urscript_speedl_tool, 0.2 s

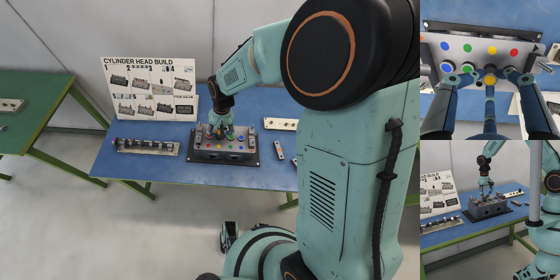R 41 600 373, 1 100 -1, -87 1 49, 25, tips 0 -20 146, 17 10 147, -18 10 146. Base. Camera 736, 0 87 49, 100 0 0

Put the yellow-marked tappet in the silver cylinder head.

speedl(in_tool([0.003, 0.003, 0.009, 0.03, 0.01, 0.00]), a=5)
rq_move(237)
set_thumb([0.000, 0.000, 0.000])
set_index([0.000, 0.000, 0.000])
set_middle([0.000, 0.000, 0.000])
set_base([0.000, 0.000, 0.00])
